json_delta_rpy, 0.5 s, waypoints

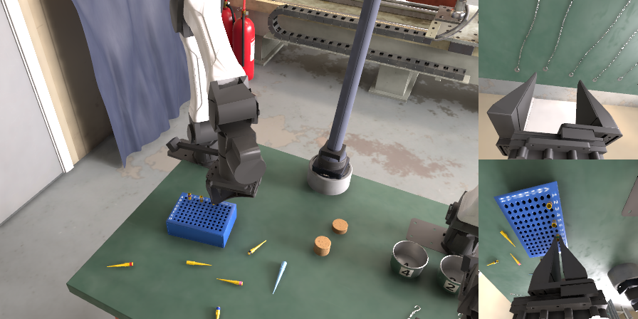R 224 -179 59, 0 1 -100, -98 -19 0, 6. L 398 296 120, -2 2 -100, 4 100 2, 75. Camera 767 165 730, -67 -35 -66, -46 89 0

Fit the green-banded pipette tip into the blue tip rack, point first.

{"right": {"position": {"x": 0.7, "y": 0.9, "z": 26.9}, "rotation": {"roll": -0.1, "pitch": 0.1, "yaw": -0.1}, "grip": 0.06}}
